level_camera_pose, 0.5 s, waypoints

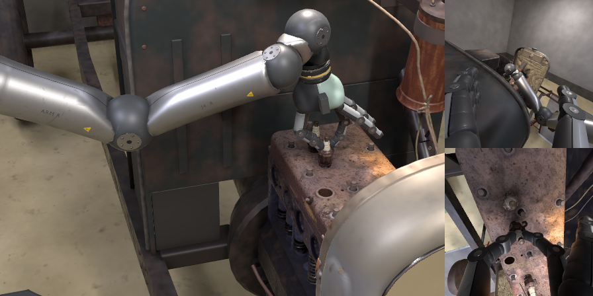R 185 680 1096, 20 98 6, 97 -21 12, 6, tips 0 -12 143, 23 95 135, 0 12 146, -23 95 135. L -155 298 1313, 73 11 -68, -66 -16 -73, 126, tips 0 76 145, 23 -74 147, 0 -74 147, -23 -74 147. Camera 782, -1 53 85, 100 1 0
R546670524520598506597479512006t500500500i500500500m500500500r500500500 L461574578573511432434484427126t500500500i500500500m500500500r500500500

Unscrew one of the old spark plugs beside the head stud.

R546670524520598505539487591000t500518492i500493505m500468481r500490507 L461575578573511432434484427126
